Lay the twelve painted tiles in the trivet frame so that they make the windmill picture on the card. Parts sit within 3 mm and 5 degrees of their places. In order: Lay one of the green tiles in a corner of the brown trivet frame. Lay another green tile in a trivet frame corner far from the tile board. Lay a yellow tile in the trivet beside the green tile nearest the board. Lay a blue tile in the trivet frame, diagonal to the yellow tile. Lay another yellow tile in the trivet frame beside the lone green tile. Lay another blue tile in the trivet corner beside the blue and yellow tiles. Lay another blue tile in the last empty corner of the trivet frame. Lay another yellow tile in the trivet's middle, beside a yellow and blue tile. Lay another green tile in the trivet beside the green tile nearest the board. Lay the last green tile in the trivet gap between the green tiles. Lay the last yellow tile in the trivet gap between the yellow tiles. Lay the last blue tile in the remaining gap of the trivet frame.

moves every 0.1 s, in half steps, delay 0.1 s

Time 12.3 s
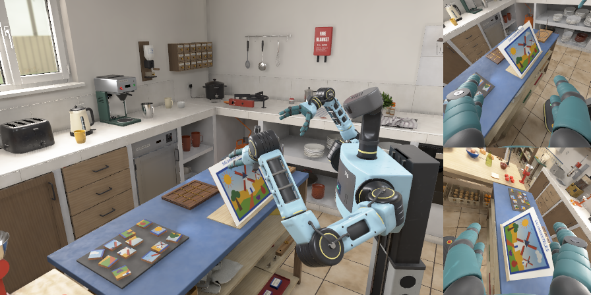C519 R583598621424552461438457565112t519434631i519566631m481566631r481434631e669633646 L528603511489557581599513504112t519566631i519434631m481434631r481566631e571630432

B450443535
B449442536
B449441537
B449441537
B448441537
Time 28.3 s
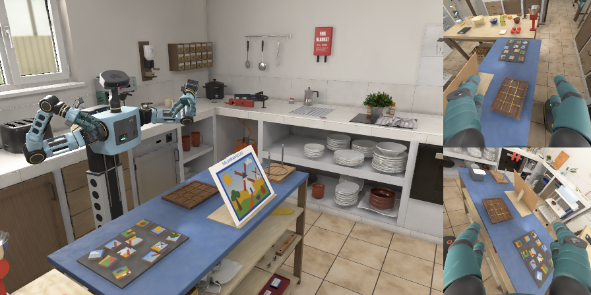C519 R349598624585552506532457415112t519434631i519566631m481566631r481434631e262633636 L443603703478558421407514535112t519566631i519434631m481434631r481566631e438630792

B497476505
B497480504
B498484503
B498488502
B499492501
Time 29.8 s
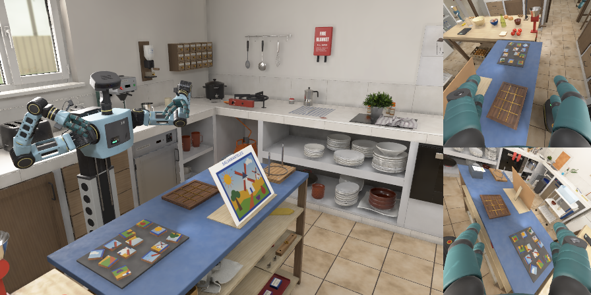C519 R346598614585552509535457417112t519434631i519566631m481566631r481434631e260633621 L437603696481557420406514532112t519566631i519434631m481434631r481566631e428630785

B505475550
B506470561
B507466569
B508463575
B509462578
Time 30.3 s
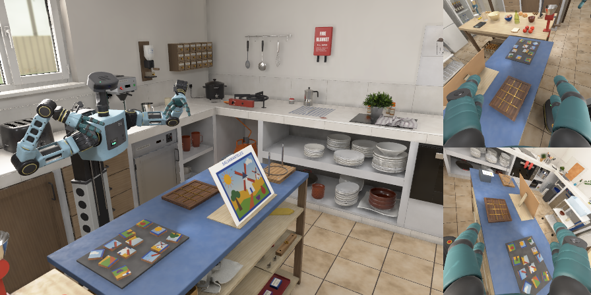C519 R365598606581552526551457425112t519434631i519566631m481566631r481434631e282633594 L438603705498557418402514512112t519566631i519434631m481434631r481566631e410630791

B508462578
B508463576
B507465571
B507468563
B505473554
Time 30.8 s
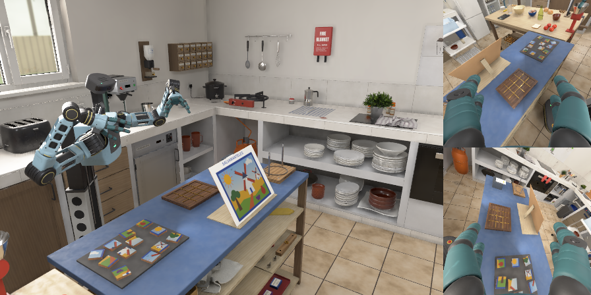C519 R393598602571552547569457442112t519434631i519566631m481566631r481434631e314633569 L436603717520558421402513485112t519566631i519434631m481434631r481566631e386630793

B504479543
B502486530
B501492515
hold
hold
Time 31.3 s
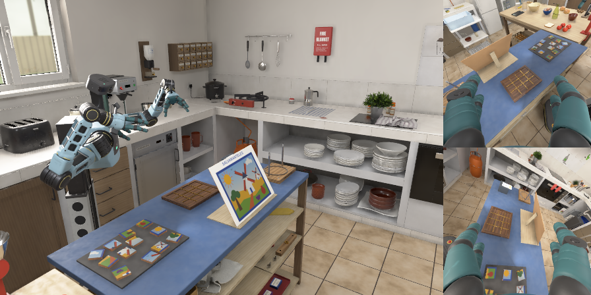C519 R404598603565552555576457450112t519434631i519566631m481566631r481434631e327633562 L434603722529557424404513474112t519566631i519434631m481434631r481566631e377630792

hold
hold
R501502497500502500500t500501500i500499500m500499500r500501500
R512510489499508503500t500512500i500488500m500488500r500512500
R529522479497516506500
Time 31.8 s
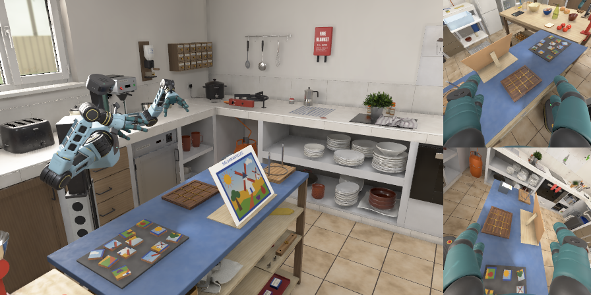C519 R404599603566552555575457450112t519435631i519565631m481565631r481435631e327633563 L434603722529557423404513474112t519566631i519434631m481434631r481566631e378630792

R548538463494528510500t500511500i500489500m500489500r500511500
R561552454494538513500t500511499i500490499m500490499r500510499
R566562446493544516500t500511500i500490500m500490500r500510500
R567566444494546517500t500510500i500489500m500489500r500511500
R561568445494548517500t500503500i500495500m500495500r500505500
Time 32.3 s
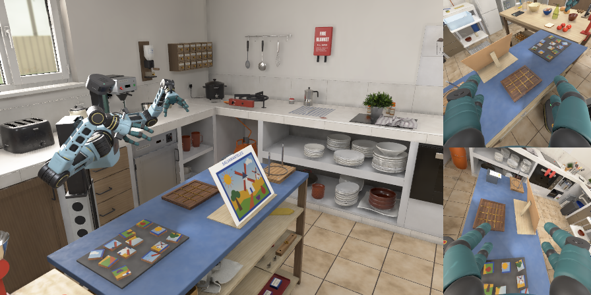C519 R415607594571559539567462436077t519455631i519548631m481548631r481452631e324630563 L434603722529557423404513474112t519566631i519434631m481434631r481566631e378630792

R555568448495548516500t500502500i500497500m500497500r500503500
R548568450496550518500t500503500i500497500m500497500r500503500
R542568453498548517500t500507500i500492500m500492500r500508500
R534570455499548519500t500501500i500498500m500498500r500502500
R528570456501548518500e505472497
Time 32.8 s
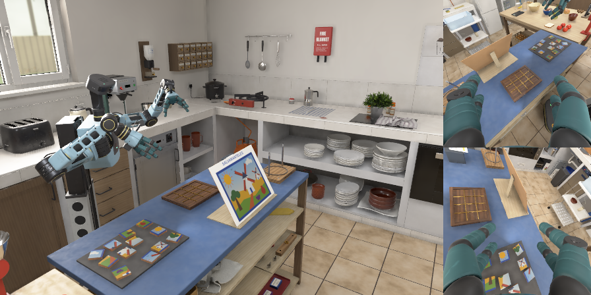C519 R426621584571569515548468418062t519461631i519540631m481540631r481460631e323624563 L434603722529557423404514474112t519566631i519434631m481434631r481566631e378630792

R522570458503548517500t500497500e510476497
R517570461503548517500
R508572466505548518500
R502572467505548518500
R492572470507548517500
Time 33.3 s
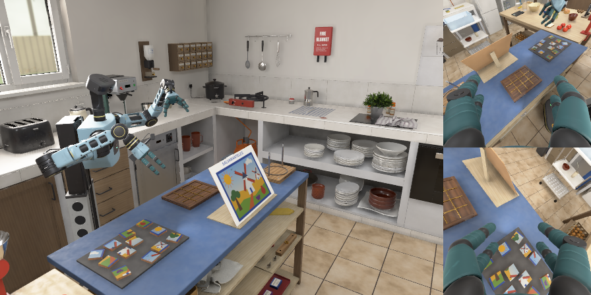C519 R430636575563577495523475406066t519459631i519541631m481541631r481459631e325619563 L434603722529557423404514474112t519566631i519434631m481434631r481566631e378630792

R486572471507548517500
R478572473509548516500
R473574476511548515500e503486501
R465574479512548514500e497492502
R460576482512546514500e495494503
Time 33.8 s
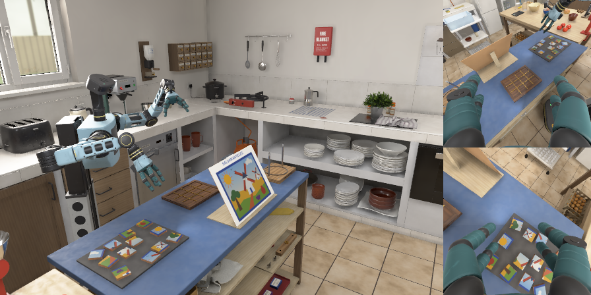C519 R427651569551584481493482402066t519459631i519541631m481541631r481459631e325615563 L434603722529557423404513474112t519566631i519434631m481434631r481566631e378630792

R450576485514546513500e488492507
R444578486513546511500e480492509
R435578491515548510500e475492512
R429582492515548510500e471492514
R420584497517546509500e465492520
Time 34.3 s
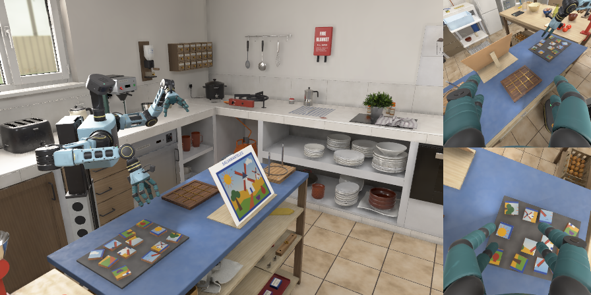C519 R417667565537590476463490408066t519459631i519541631m481541631r481459631e321614565 L434603722529557423404513474112t519566631i519434631m481434631r481566631e378630792

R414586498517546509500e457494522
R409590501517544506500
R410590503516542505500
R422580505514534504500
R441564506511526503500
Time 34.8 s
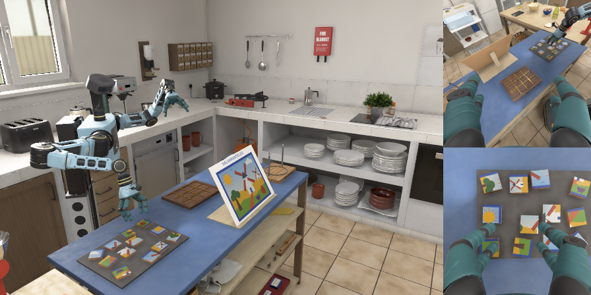C519 R400685565525594477437498422066t519459631i519541631m481541631r481459631e312612570 L434603722529557423404513474112t519566631i519434631m481434631r481566631e378630792

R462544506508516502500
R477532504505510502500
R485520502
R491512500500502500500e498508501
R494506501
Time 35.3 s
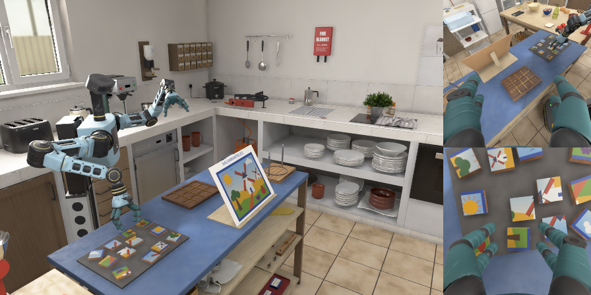C519 R394693566522595479430500429066t519459631i519541631m481541631r481459631e311612571 L434603722529557423404513474112t519566631i519434631m481434631r481566631e378630792

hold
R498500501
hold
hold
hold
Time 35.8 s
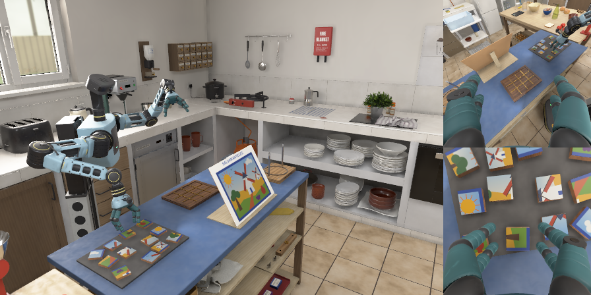C519 R393694566522595478430500429066t519459631i519541631m481541631r481459631e311613571 L434603722529557423404513474112t519566631i519434631m481434631r481566631e378630792

R498502501
R498514501
R497526499
R497536499
R497536499
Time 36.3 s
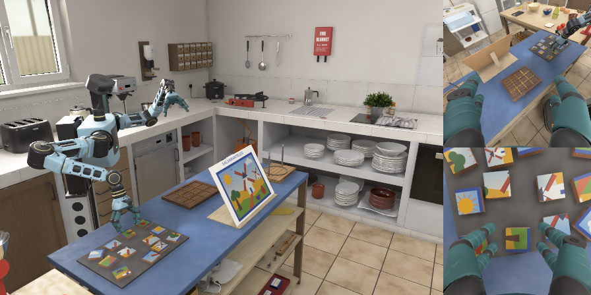C519 R393697566522595478430500429066t519459631i519541631m481541631r481459631e311613571 L434603722529557423404513474112t519566631i519434631m481434631r481566631e378630792

R497530499
R497524499
R498522501
R498524501
R498522501
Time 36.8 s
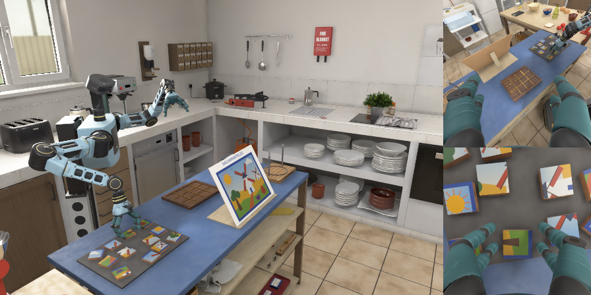C519 R393703565522595478430500429066t519459631i519541631m481541631r481459631e314614569 L434603722529557423404513474112t519566631i519434631m481434631r481566631e378630792

R498520501
R498514501
Rr500499500
hold
Rr500498500
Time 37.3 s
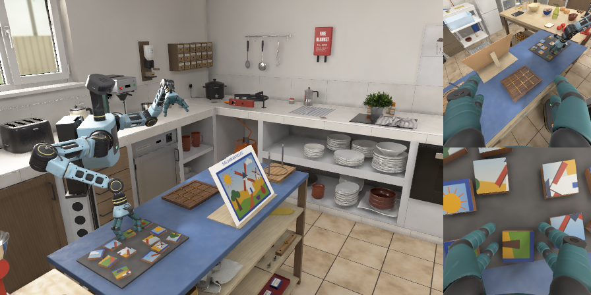C519 R394705566522595478430500429066t519459631i519541631m481542631r481460631e316615568 L434603723529557423404513474112t519566631i519434631m481434631r481566631e378630792

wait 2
R497506499t500512500i500489500m500488500r500512500
R499504498
R499502498t500512499i500489499
Rt500512499i500488499m500488500r500512500e498508501
Rt500505500i500489500m500488500r500512500
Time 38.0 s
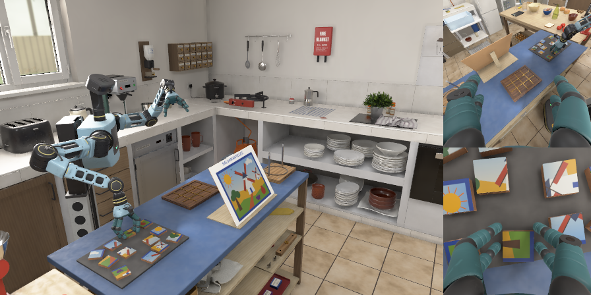C519 R394705566522595478430500429043t519471631i519530631m481536631r481466631e316615568 L434603723529557423404513474112t519566631i519434631m481434631r481566631e378630792

R499502498t500504500i500495500m500501500r500499500
R499498498t500503500i500496500m500501500r500499500
R499494498i500497499m500494499r500506499
R499484498t500505498i500492497m500488498r500512498
R497478499t500506498i500489496m500484497r500516497
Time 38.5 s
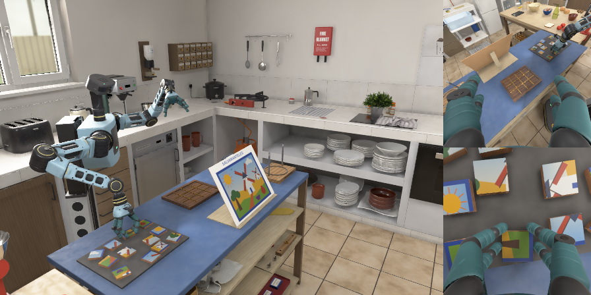C519 R394704565522595478430500429026t519479631i519521631m481535631r481467631e315615568 L434603722529557423404513474112t519566631i519434631m481434631r481566631e378630792

R497474502i500491497
R497476502
Ri500498500
hold
hold
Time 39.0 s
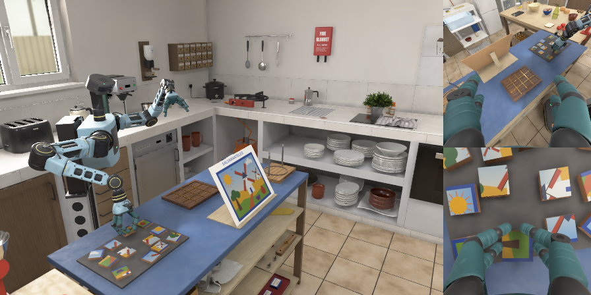C519 R394700565522595478430500429012t519484629i519512627m481534631r481467631e313614569 L434603722529557423404514474112t519566631i519434631m481434631r481566631e378630792

hold
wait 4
R497496502
hold
hold
hold
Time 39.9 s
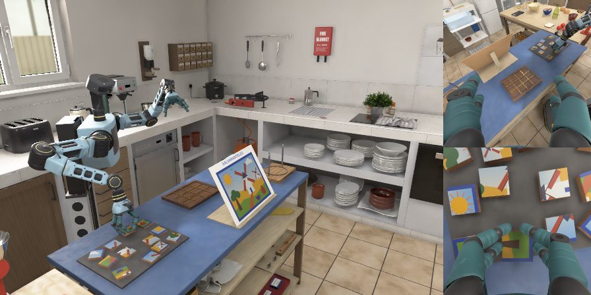C519 R394700565522595478430500429011t519484629i519512628m481534631r481467631e313614569 L434603722529557423404513474112t519566631i519434631m481434631r481566631e378630792

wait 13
R510488506500494500500
R524476514501488502500
R549468525504476502500e534508479
R572466537505464504500e555514467
R587470547506456503500e572518461
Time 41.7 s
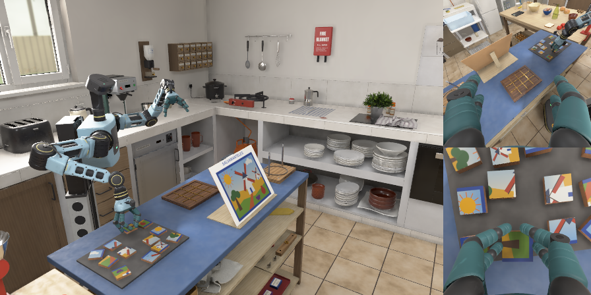C519 R398697568523596481435500424011t519484629i519512628m481534631r481468631e317614567 L434603722529557423404514474112t519566631i519434631m481434631r481566631e378630792

R592476553506450503500e588520461
R591480559505450504500e589520463
R588484563505448504500
R585486564505450504500
R582488568505448504500
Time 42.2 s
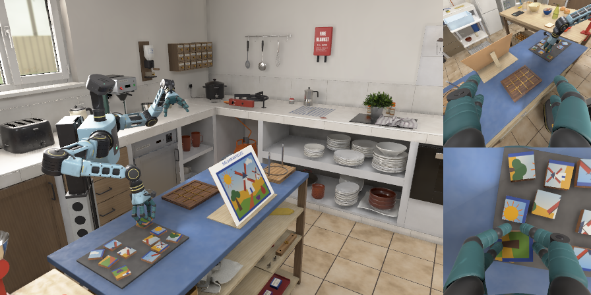C519 R415693577524597491461501408011t519484629i519512628m481534631r481468631e332618561 L434603722529558424404514474112t519566631i519434631m481434631r481566631e378630792

R579490570503450505500
R575492575503448505500
R572494579504450507500
R569496581504450507500
R565496583503450505500
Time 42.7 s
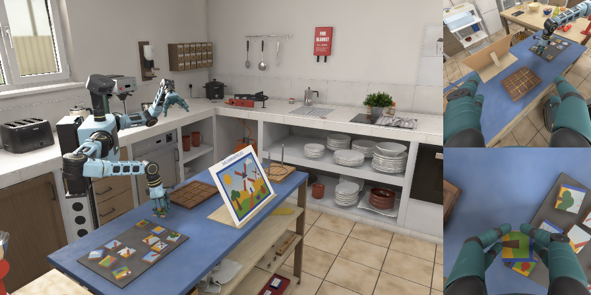C519 R432691593520598503498503400011t519484629i519512628m481534631r481467631e357622558 L434603722529558424404514474112t519566631i519434631m481434631r481566631e378630792

R562496585501448506500
R558498586501448506500
R556500590501450506500
R553502594498450505500e603514540
R548502597498450505500e600510547
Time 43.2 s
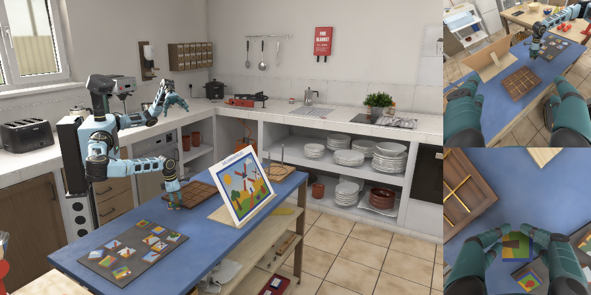C519 R445691610512599509533505406011t519484629i519512628m481534631r481468631e377626563 L434603722529558424404514474112t519566631i519434631m481434631r481566631e378630792

R545502599498450505500
R541504601498450505500
R538508603498450505500
R535512602498450505500
R527514593498456504500
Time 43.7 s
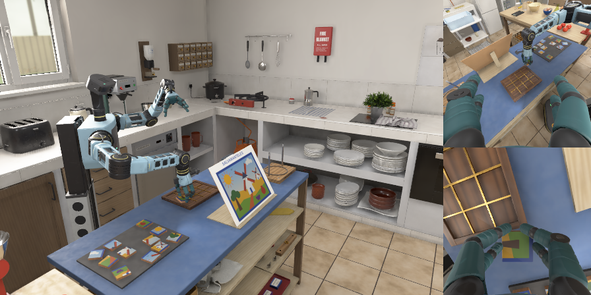C519 R454693629504599511563506422011t519484629i519512628m481534631r481468631e396629575 L434603722529558424404514474112t519566631i519434631m481434631r481566631e378630792

R521516578498464504500
R512516558498474501500
R506514535498482501500
R502512520
R500508509
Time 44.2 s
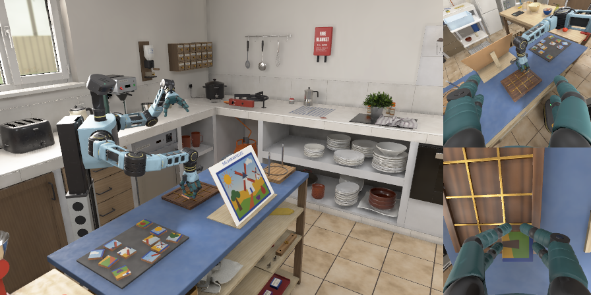C519 R458696642499600509578507437011t519484629i519512628m481534631r481468631e404631584 L434603722529557423404513474112t519566631i519434631m481434631r481566631e378630792

hold
R498502501
hold
hold
hold
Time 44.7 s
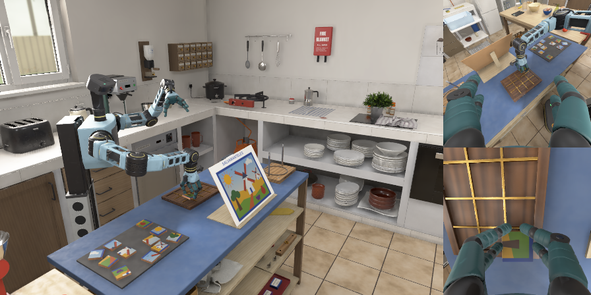C519 R458697643499600509578507438011t519484629i519512628m481534631r481468631e404631585 L434603722529557423404513474112t519566631i519434631m481434631r481566631e378630792

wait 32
R497504495
R494512490501500502500
R494518490
R494520494
R496518498
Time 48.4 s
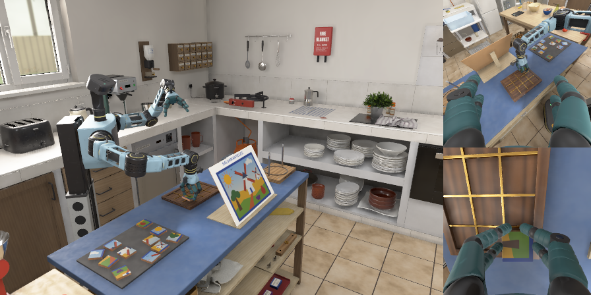C519 R457699642498600510578507438011t519484629i519512628m481534631r481468631e404632584 L434603722529557423404513474112t519566631i519434631m481434631r481566631e378630792

R497514499
R500508500
R503502501
R505500502
hold
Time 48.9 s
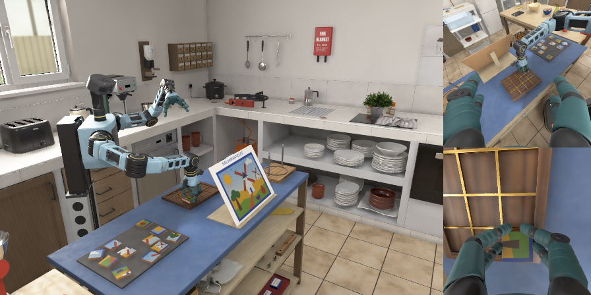C519 R458702642498599510578508438011t519484629i519512628m481534631r481467631e404633584 L434603722529557423404513474112t519566631i519434631m481434631r481566631e378630792

R501500502498500497500
R499502503496500493500
R499502503496500493500
hold
Rm500486498
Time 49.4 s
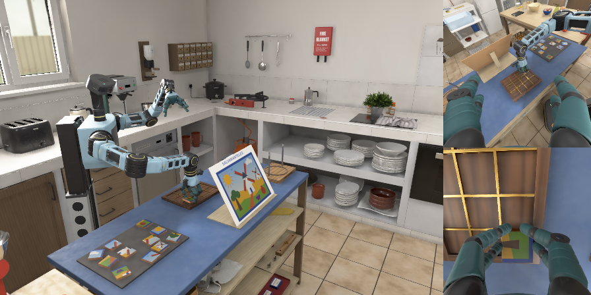C519 R458702642501600508578504438011t519484629i519512628m481533631r481467631e404633585 L434603722529557423404514474112t519566631i519434631m481434631r481566631e378630792

hold
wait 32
R501502502t500499500i500502500m500487498r500514497
Rt500491501i500511502m500494499r500506499
Rt500480502i500523503m500504500r500496500
R499498503t500477502i500527503m500508500r500492500
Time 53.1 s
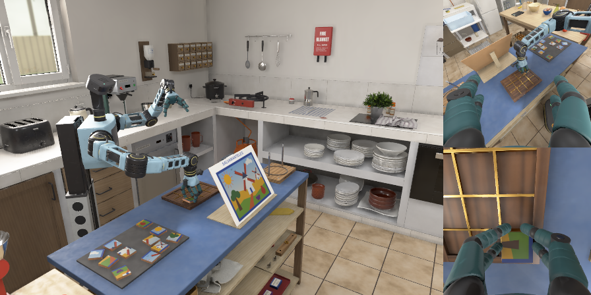C519 R458702642501600508578504438021t519479629i519517629m481533631r481466631e404633585 L434603722529557423404514474112t519566631i519434631m481434631r481566631e378630792

R498494501t500483501m500509500r500492500
R497488499
R496482498m500503500r500497500
R494476497
R488466491502500499500
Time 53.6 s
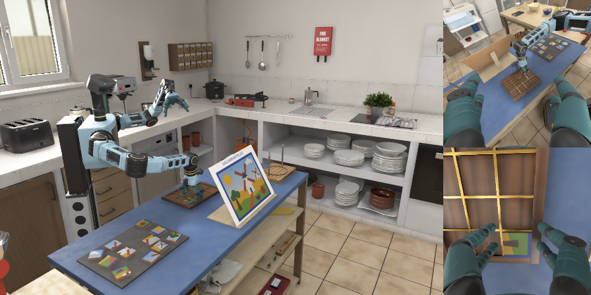C519 R458701642501600508578504438065t519459631i519540631m481542631r481459631e404632584 L434603722529557423404513474112t519566631i519434631m481434631r481566631e378630792

R477458481502500496500i500501500
R456452458504498495500
R434450436508498493500
R417458418509498492500
R405470406510496490500
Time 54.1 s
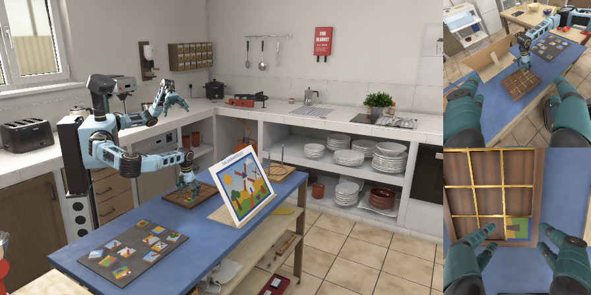C519 R452692635505599511579503439066t519459631i519541631m481542631r481458631e393628573 L434603722529557423404513474112t519566631i519434631m481434631r481566631e378630792

R399484403510496490500
R398494401513496490500
R396502402513496490500
R396508402513496490500
R398516401513496490500e334472479
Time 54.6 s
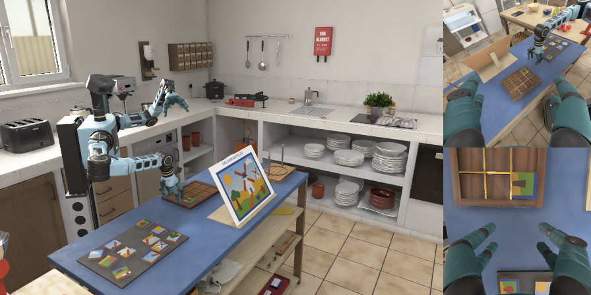C519 R435690618512598518581502441066t519459631i519541631m481542631r481458631e369624560 L434603722529557423404513474112t519566631i519434631m481434631r481566631e378630792

R399522403513496490500e334472495
R404528407511498491500e349476510
R410534415511498491500e371478520
R427534431508498493500e402484521
R445532448506498494500
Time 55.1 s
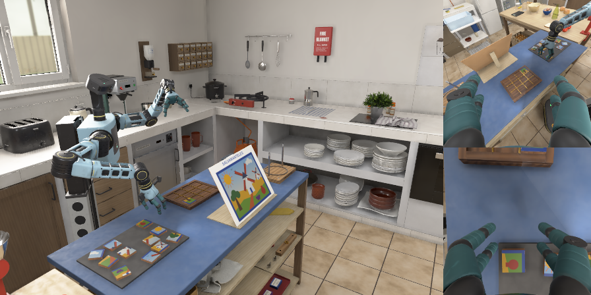C519 R414695598519594528582500443066t519459631i519541631m481542631r481458631e333618560 L434603722529557423404514474112t519566631i519434631m481434631r481566631e378630792

R465528467
R477522481
R488516491
R494510497
R497506499
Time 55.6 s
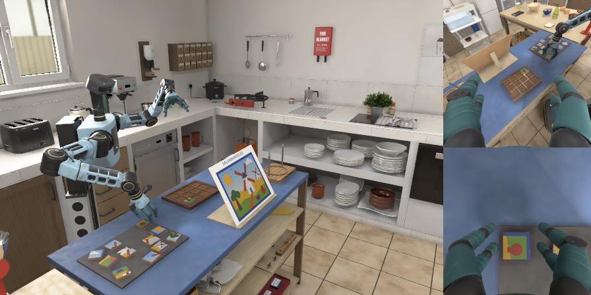C519 R408700592520593530583500444066t519459631i519541631m481542631r481458631e328617561 L434603722529557423404513474112t519566631i519434631m481434631r481566631e378630792

hold
hold
hold
R495500498
R494502497
R494510497
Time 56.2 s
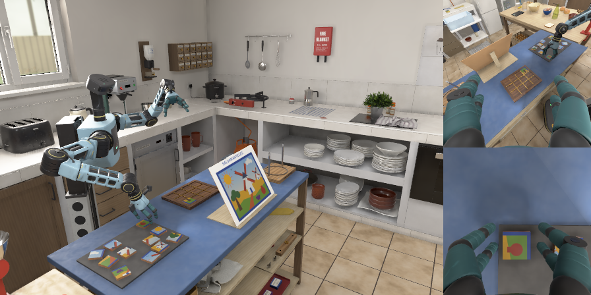C519 R408701592520593529583500444066t519459631i519541631m481542631r481458631e329617561 L434603722529557423404513474112t519566631i519434631m481434631r481566631e378630792

R495516498
R496520500
R497520499
R498514501
R498510501
